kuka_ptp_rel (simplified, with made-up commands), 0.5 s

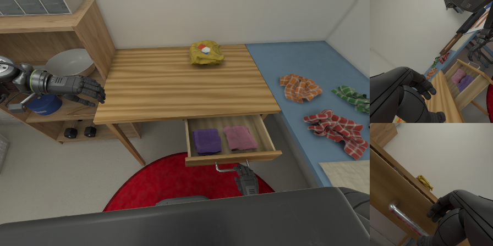R joints -61 -3 7 121 163 -20 -160, 239 -230 725, 66 -1 -75, 75 -2 66, 33, tips 13 16 105, 17 62 105, 3 62 105, -10 62 102, -23 64 92. L joints 72 75 -74 99 -34 66 96, 451 246 982, 8 -43 -90, 5 90 -43, 31, tips 13 -18 104, 18 -61 105, 3 -61 105, -11 -61 102, -23 -63 91. Torso joints 671. Base. Head -6 57. Camera 120 -5 1332, 54 -5 -84, -10 -100 0

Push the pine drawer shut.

R: PTP_REL {A1 2.37, A2 -0.02, A3 -0.03, A4 -2.20, A5 -0.57, A6 0.12, A7 0.23}
R: GRIP(33.2)
L: GRIP(30.4)
